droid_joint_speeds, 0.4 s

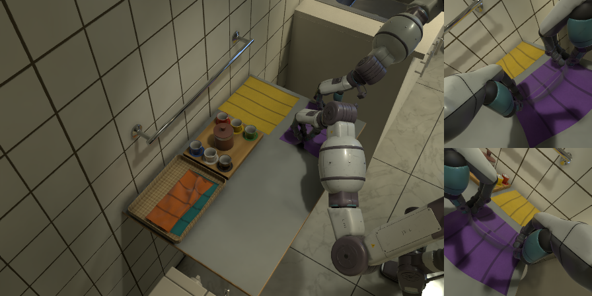R joints 104 71 -104 135 -150 66 -97, 565 -263 46, 0 -1 -100, 100 -5 0, 0, tips 22 51 152, 30 71 154, 5 71 154. L joints 62 20 -54 119 19 -90 40, 607 -92 46, 1 0 -100, -91 41 -1, 0, tips 22 -50 152, 30 -69 154, 6 -69 153. Torso joints 444. Base. Camera 507 987 1278, 24 -58 -78, -94 -35 -2

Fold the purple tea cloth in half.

[0.01, 0.01, 0.01, 0.01, 0.02, 0.01, -0.01, 1.00, 0.000, 0.000, 0.000, 0.000, 0.000, 0.000, 0.000, 0.000, 0.000, 0.01, 0.00, 0.01, 0.01, 0.01, -0.02, 0.00, 1.00, 0.000, 0.000, 0.000, 0.000, 0.000, 0.000, 0.000, 0.000, 0.000, 0.000, 0.000, 0.000, 0.000]
